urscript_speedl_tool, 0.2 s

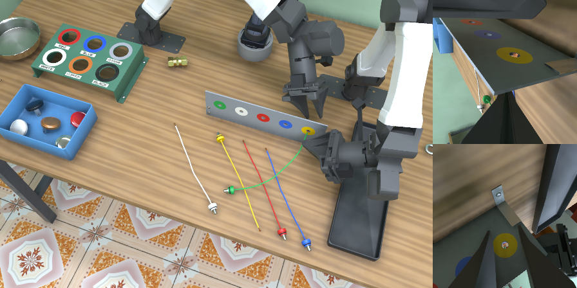R 230 844 572, 16 72 -68, 86 -44 -26, 30. L 205 845 491, -82 53 21, 49 85 -22, 3. Camera 911, -1 87 50, 100 1 0

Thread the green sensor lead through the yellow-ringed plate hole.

speedl(in_tool([0.000, 0.000, 0.000, 0.00, 0.00, 0.00]), a=5) # right
rq_move(154) # right
speedl(in_tool([0.001, -0.001, -0.002, 0.00, 0.00, 0.00]), a=5) # left
rq_move(251) # left
